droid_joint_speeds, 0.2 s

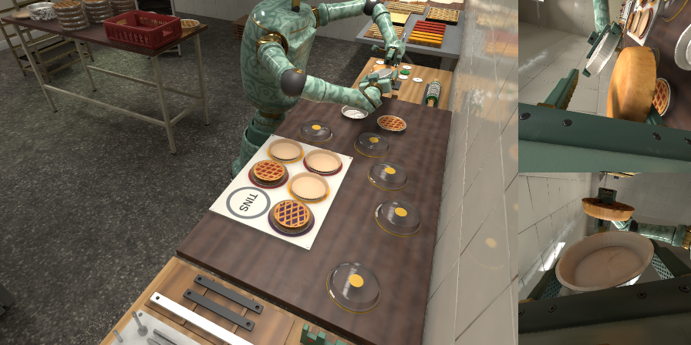R joints 107 54 -110 92 -1 66 28, 538 -129 212, -1 100 5, -92 1 -39, 106. L joints 118 35 -126 94 30 52 125, 541 4 201, 1 -100 0, 1 0 -100, 70. Torso joints 244. Base. Camera 661 -1465 790, -33 67 -66, 89 45 0

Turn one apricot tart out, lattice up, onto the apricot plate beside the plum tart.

[-0.39, 0.07, 0.55, 0.02, -0.32, -0.11, -1.50, 0.04, 0.00, 0.08, -0.04, 0.01, -0.08, 0.08, -0.01, 0.39, 0.000, 0.000, 0.000, 0.00]
